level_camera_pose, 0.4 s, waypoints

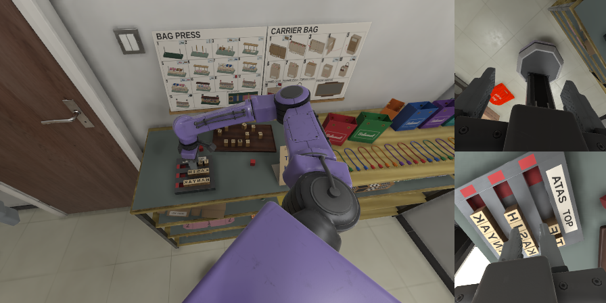R -140 603 423, -1 100 0, 8 0 100, 27. L -394 285 58, 0 100 0, 69 0 72, 94. Head -46 51. Camera 691, 0 78 63, 100 0 0
R465651356499600500508500600027 L401571264500600500569500572094 E500500

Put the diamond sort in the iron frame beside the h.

R485650373500600500561500579027 L402571264500600500569500572094
